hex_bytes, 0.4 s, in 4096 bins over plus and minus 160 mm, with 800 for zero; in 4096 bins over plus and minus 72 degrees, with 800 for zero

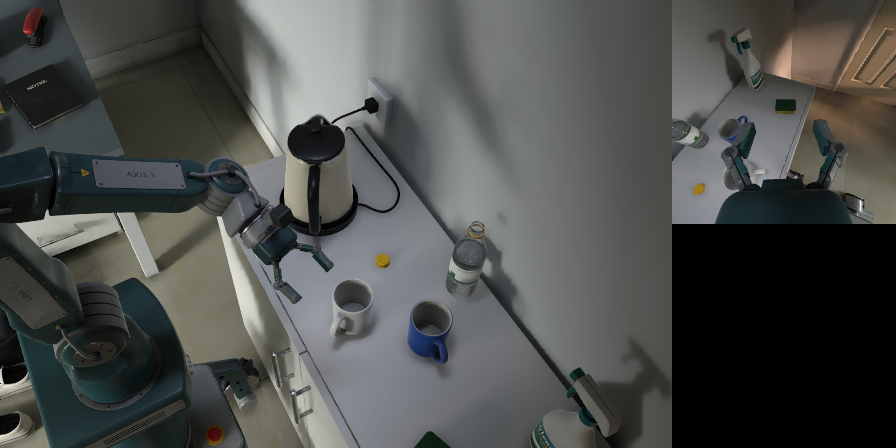R -38 824 502, 69 42 -58, -63 -4 -77, 62. Base. Camera 1171, 0 80 60, 100 0 0

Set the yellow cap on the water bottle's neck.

73E3776D293A7316F727F800800800
